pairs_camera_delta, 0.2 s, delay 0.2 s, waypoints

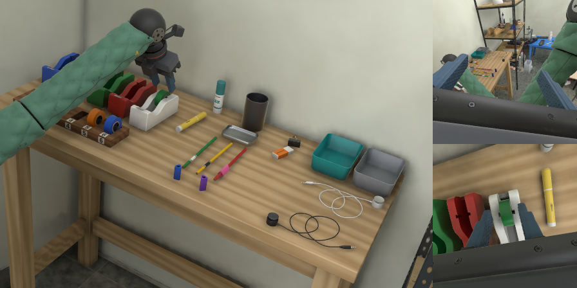R -140 -160 1536, 11 57 82, 85 37 -37, 41. L -566 -349 1000, 95 31 1, -23 74 -63, 110. Camera 777, 13 -84 -52

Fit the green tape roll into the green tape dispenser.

R: position x=-2 y=+15 z=+10 rotation rx=+0.4 ry=+0.5 rz=-0.6 | L: position x=+0 y=+0 z=+0 rotation rx=+0.1 ry=+0.0 rz=+0.0
